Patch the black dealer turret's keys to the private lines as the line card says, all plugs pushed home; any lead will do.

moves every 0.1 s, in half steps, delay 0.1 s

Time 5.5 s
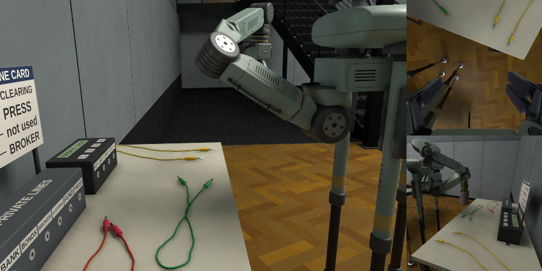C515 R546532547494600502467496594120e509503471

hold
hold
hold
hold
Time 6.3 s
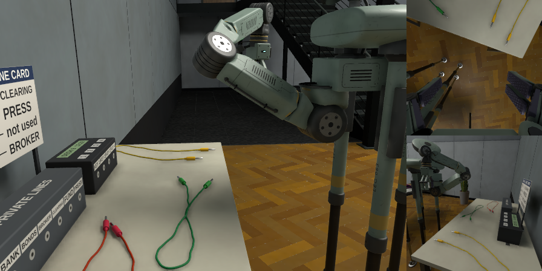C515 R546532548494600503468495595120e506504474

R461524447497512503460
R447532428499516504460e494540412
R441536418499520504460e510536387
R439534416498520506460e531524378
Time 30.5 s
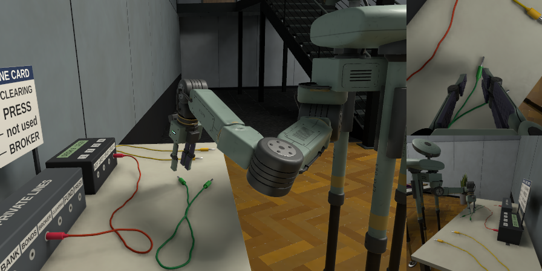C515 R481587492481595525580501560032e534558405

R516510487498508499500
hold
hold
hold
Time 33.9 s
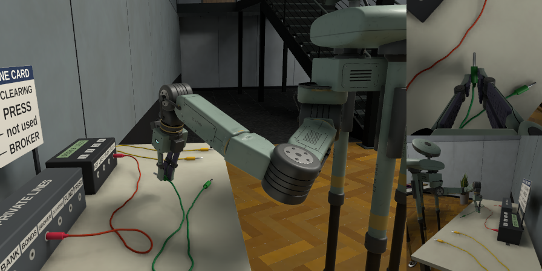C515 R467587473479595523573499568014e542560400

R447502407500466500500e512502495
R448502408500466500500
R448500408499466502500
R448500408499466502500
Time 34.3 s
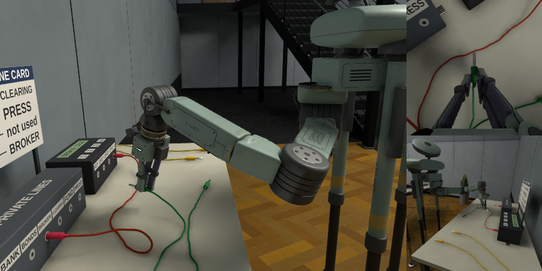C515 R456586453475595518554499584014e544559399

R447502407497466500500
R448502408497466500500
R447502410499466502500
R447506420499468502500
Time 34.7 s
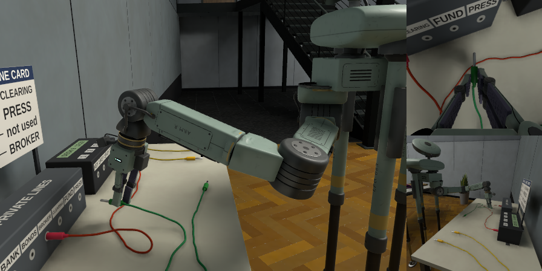C515 R444587432471595510531499595014e543556399

R456508440499468502500
R468510463497470503500
R481508482497476503500
R491506495499484502500
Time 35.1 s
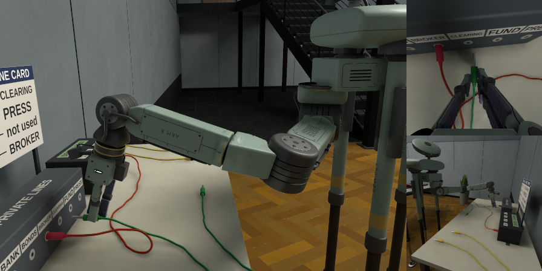C515 R435588419469595503507499600014e539555401

R496502502500492500500
hold
hold
hold
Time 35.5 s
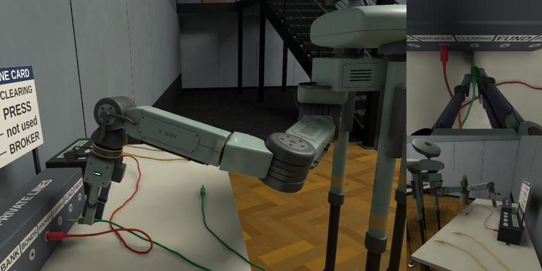C515 R434589418469595500500500600014e539554401

hold
hold
R497500500
R492500501
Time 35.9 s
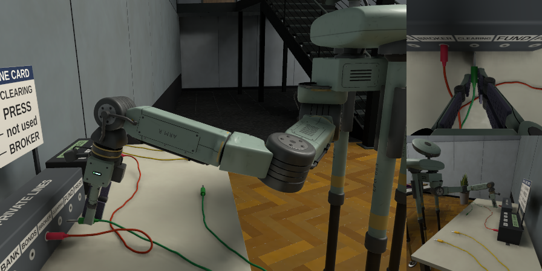C515 R434589418469595500500500600014e539554401

R484498500
R479498501
R476500501
R476500501
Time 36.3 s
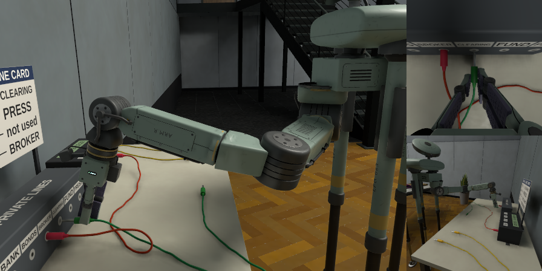C515 R430589418469595500500500600014e536554403

R474500500
R474500500499502502500
R473502501
R473502501
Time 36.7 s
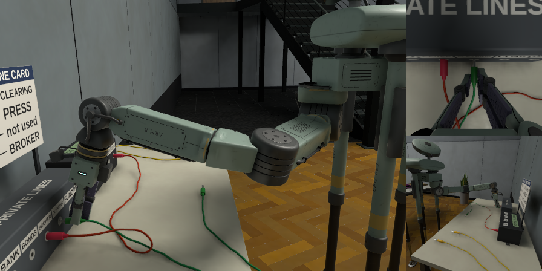C515 R425589418469595500500500600014e531553406

R473502501501500506500
R479502501
hold
R487502503
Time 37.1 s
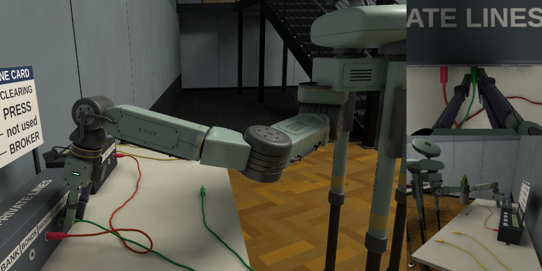C515 R422589418469595500500500600014e528552408

hold
hold
hold
hold
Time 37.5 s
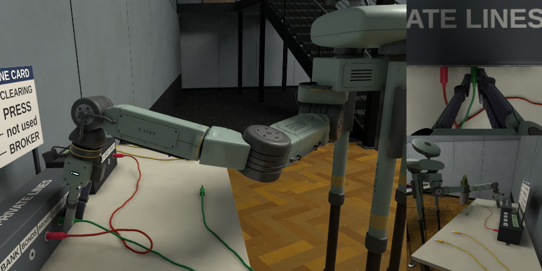C515 R422589418469595500500500600014e528552408

R494502501500500503500
R502500501
R504500501
hold
hold
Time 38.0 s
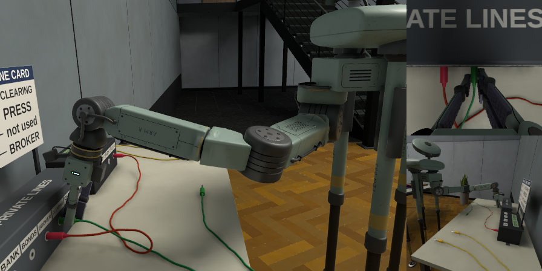C515 R422589418469595500500500600014e529552407

R502500501500500500518
hold
hold
R501500498
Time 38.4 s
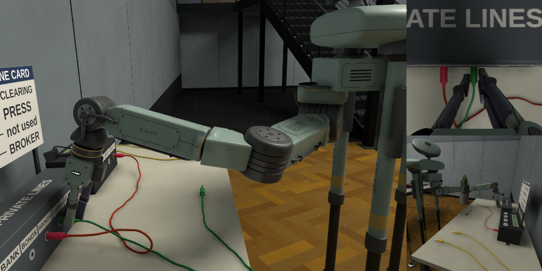C515 R423589418468595500500500600020e529552407

hold
hold
R500496500
R503482500
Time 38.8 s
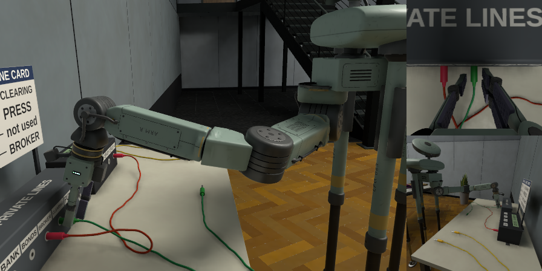C515 R423589418468595500500500600032e529552407

R506464502
R520450504500504500500e505484494
R536446509500510500500
R556464523501518498500
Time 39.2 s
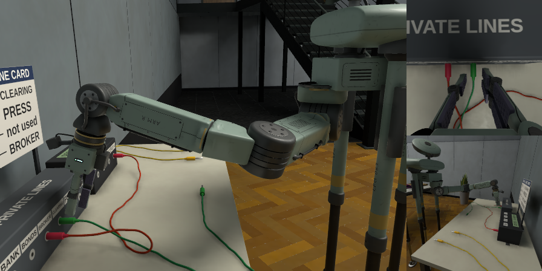C515 R426580419468595500502500600032e530549407

R568484537501528498500
R570496544500536500500
R569500549500540500500
R565502550501538498500
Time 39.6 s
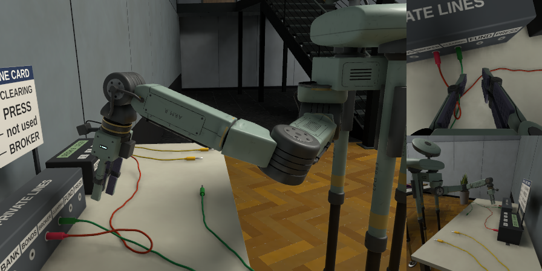C515 R440577427469595507523501597032e540550401

R566502552503540497500
R566500549500540497500
R566500549501540498500
R567502550501540498500
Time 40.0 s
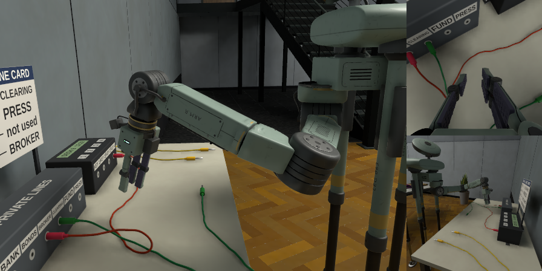C515 R455577437472595515551501586032e548554397

R564502548501538498500
R566500549501540498500
R565500550501540498500
R566504549500538497500e522496492
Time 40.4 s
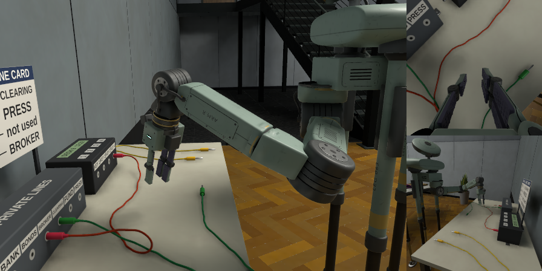C515 R469577448478595523574501568032e554557395

R564508548500538497500e526490490
R566520549501540498500
R566532549501540498500
R566542549501538498500
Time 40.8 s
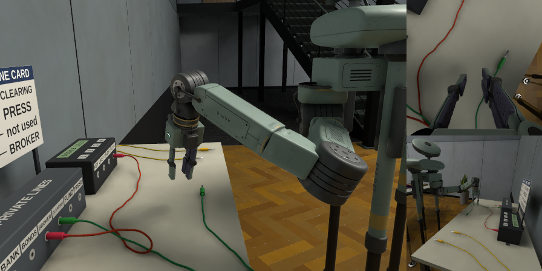C515 R484580458486595527590501544032e559558393

R561542545501536498500
R547534534500528497500
R531524523500520497500
R515512513501510498500
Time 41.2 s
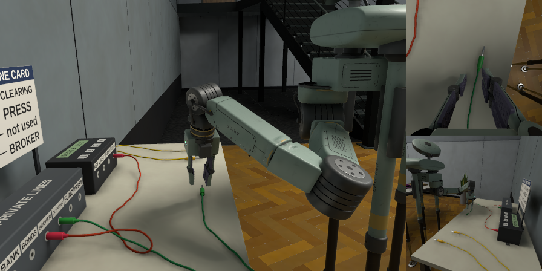C515 R495588467493595529598500522032e562565393

hold
hold
hold
R499506504500506500500
R498512512500514500500
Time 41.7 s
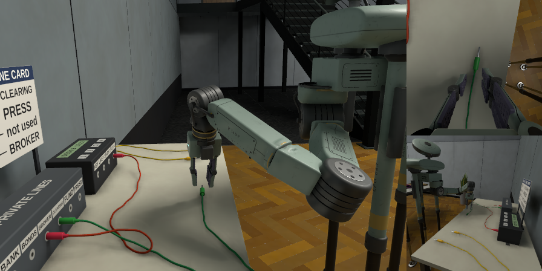C515 R497589468494595530598500519032e562566394

R498522519500522500500
R498532524500526500500
R498536524500520500500
R498532519500510500500
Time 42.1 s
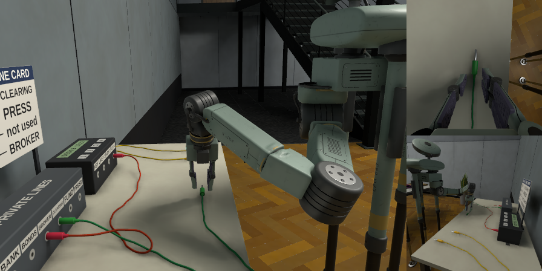C515 R496593472499595531600500504032e558569395

R500524513
R501516506
hold
R500502500
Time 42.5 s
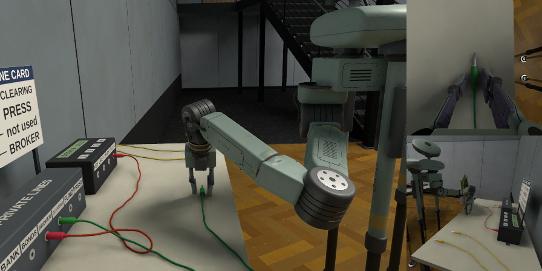C515 R496599474501595531600500500032e557571396

R500500500500500500468
hold
hold
hold
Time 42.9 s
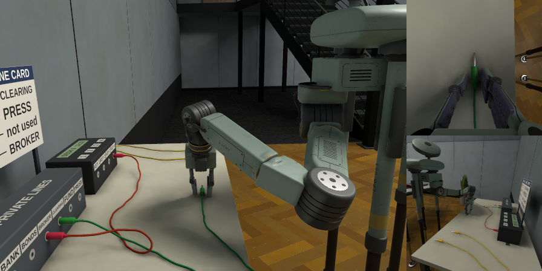C515 R496599474500595531600500500027e557572396

hold
hold
hold
hold
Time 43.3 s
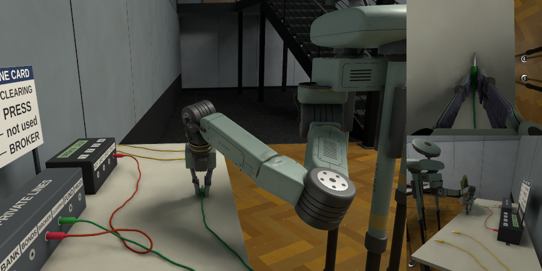C515 R496599474500595531600500500014e557572396

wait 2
R498492499500496500500
R497482500500492500500
R486470504500482500500
R474460507500474500500
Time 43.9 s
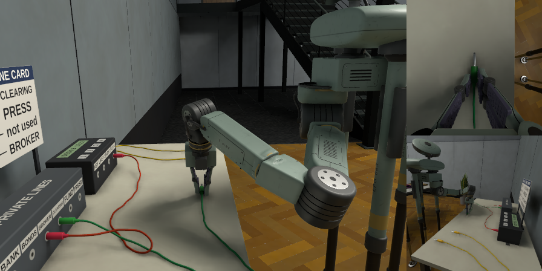C515 R496597474500595531600500503014e556570396

R458454510500468500500
R449458515502466501500
R443470516502462501500
R443484516500462500500
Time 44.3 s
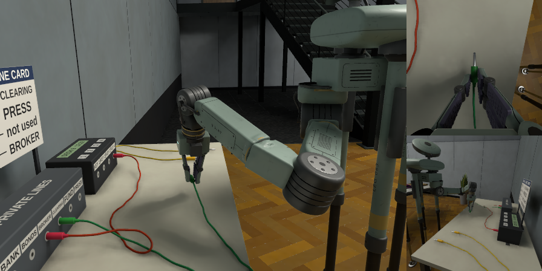C515 R488588477493595530597499525014e550563397

R443494516500464500500
R443498516500464503500
R443500516500464503500
R445500517500464500500
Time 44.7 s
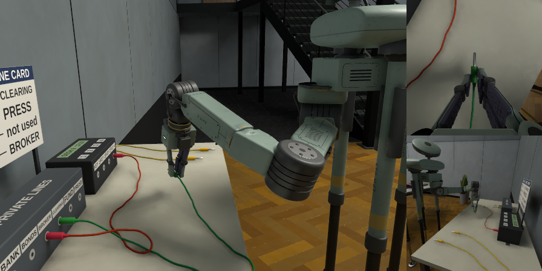C515 R475586480485595527586499551014e541557400

R445500517500464500500e461488522
R443500516499462502500e458492525
R445502514499462502500e461484525
R443502516500464503500
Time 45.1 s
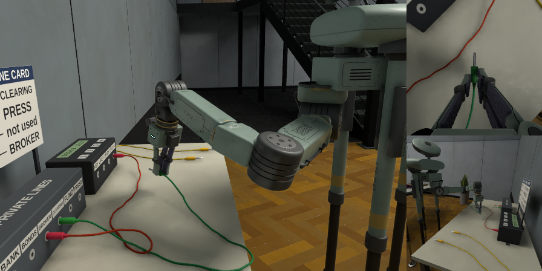C515 R463586484478595522569499572014e533554405

R443498516500464503500
R446500515500464500500
R445500514500464500500
R445500514499464502500
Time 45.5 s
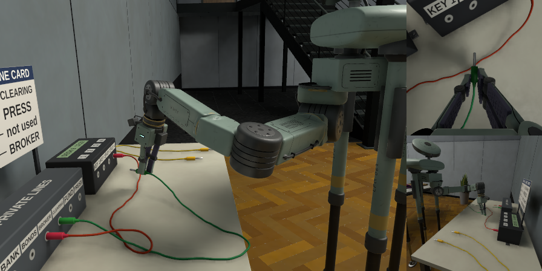C515 R450586487473595515546499589014e524550412

R443502516499464502500
R442506514500464503500
R453510510500464503500
R469510506500466500500
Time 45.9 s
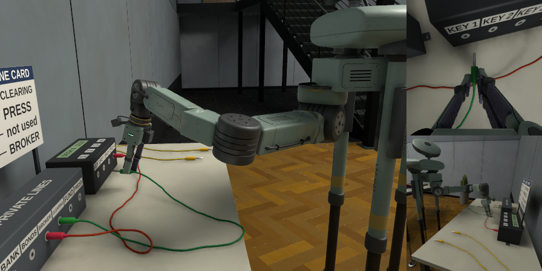C515 R438587491470595506520500598014e515547420

R483506502500474500500
R493504499499484502500
R497504500
R500502500500498500500
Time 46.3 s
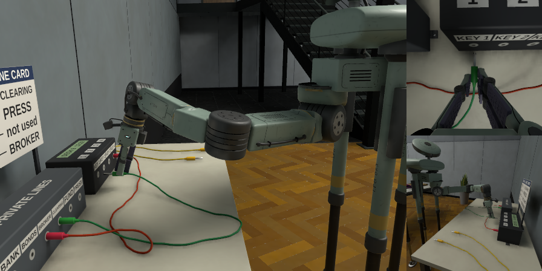C515 R433589491469595500500500600014e512546425

R500500500
hold
hold
R496500499
R490498500
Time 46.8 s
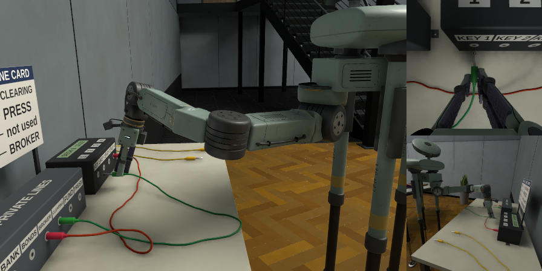C515 R433589491469595500499500600014e512546425

R483498499
R478500498502498501500
R477500499
R476500501
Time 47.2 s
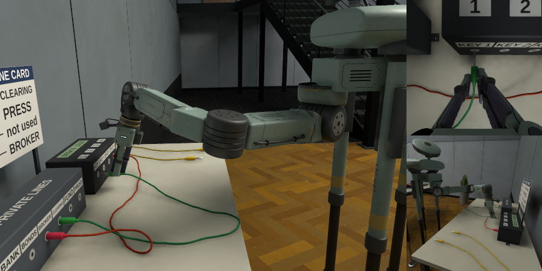C515 R430589491469595500499500600014e510546426

R474500500499500502500
R474500500
R473500498500502503500
R473500498
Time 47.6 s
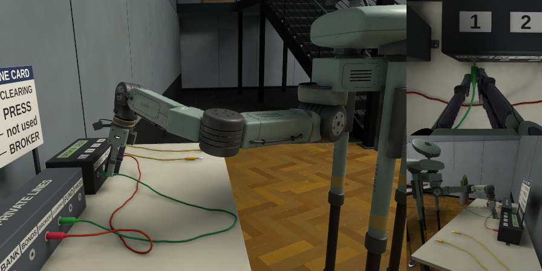C515 R425589491469595500499500600014e508545430

R474502500
R479502501
hold
R486502499
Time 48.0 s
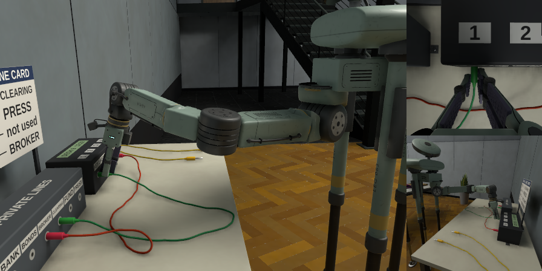C515 R422589491469595500499500600014e507545432

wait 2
R493500499
R500500500499498504500
R501500498
hold
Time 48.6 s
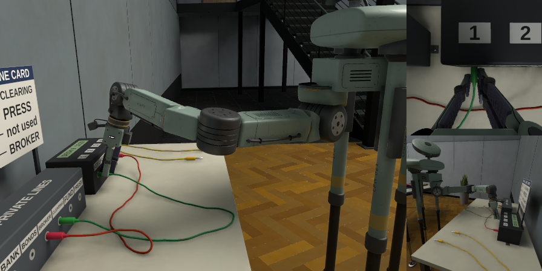C515 R422589491469595500499500600014e507545431

hold
R500498500500500500518
hold
hold
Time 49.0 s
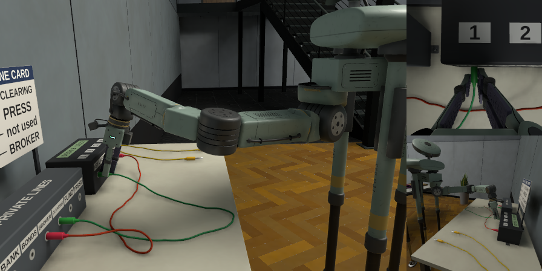C515 R422589491468595500499500600014e507545431

hold
hold
hold
R500490500
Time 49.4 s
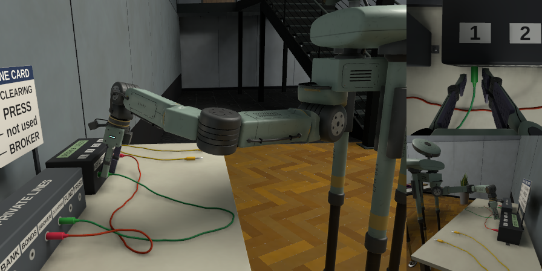C515 R422588491468595500499500600032e507545431

R503474500
R513458503
R528446510500500497500e504480498
R547454528501500493500
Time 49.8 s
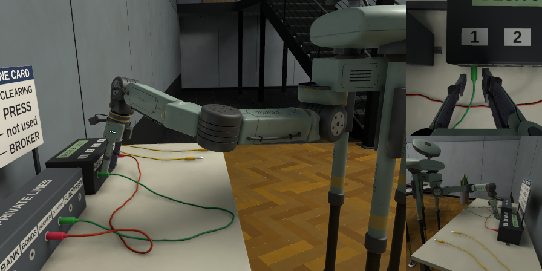C515 R423583491468595500499500600032e508542431

R565476550501500486500
R575492569501500480500
R576498581499500476500
R574500584499500476500e478478546
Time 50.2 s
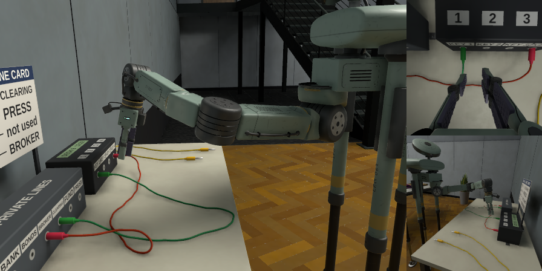C515 R436577501477597501499499600032e506539434

R572500585500500474500e481466549
R574500584500500474500e481476549
R574500584502500476500e484470551
R574504586502500476500e483476556
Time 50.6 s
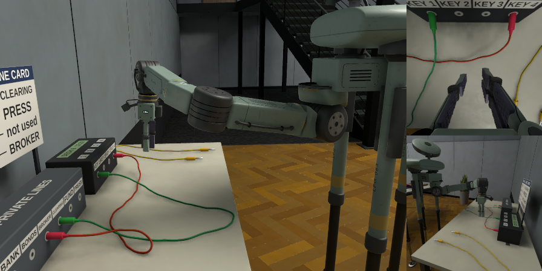C515 R452576519494600500499500600032e502534444

R571506584501500477500
R569514583501500477500
R569528580501500477500
R569538577501500477500
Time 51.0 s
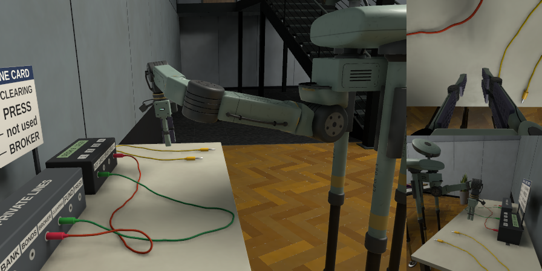C515 R468578537512599500499500600032e498532456

R566542577501500477500
R556536567501500480500
R543528548501500486500
R526516529502500491500
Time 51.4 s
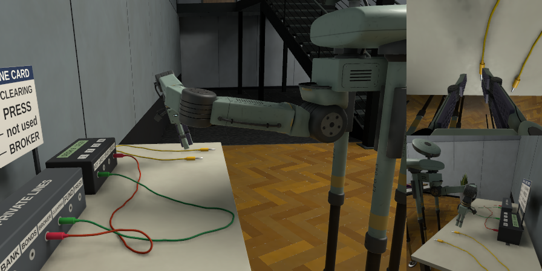C515 R482586554527596500499501600032e494538469

R511506512
hold
hold
hold
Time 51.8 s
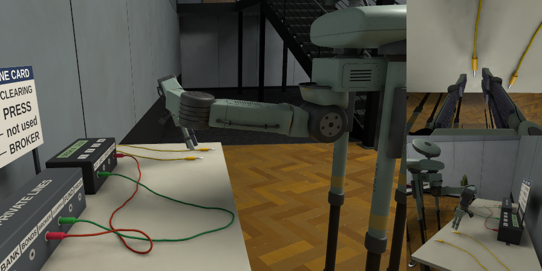C515 R486588557531595500499500600032e494540471

hold
R496506499
R492514501
R486524501
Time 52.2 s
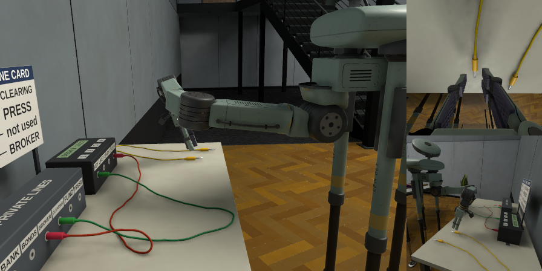C515 R485589557531595500499500600032e494540471

R483532502
R484536500
R489534501
R494526501
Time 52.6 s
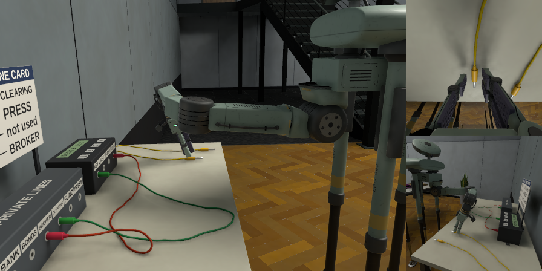C515 R482596557531595500499500600032e493543472

R497516500
hold
R500502500
R500502500502500501468
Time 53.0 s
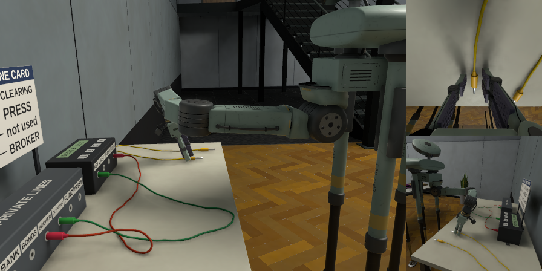C515 R481599558531595500499500600032e493545472

hold
hold
hold
hold
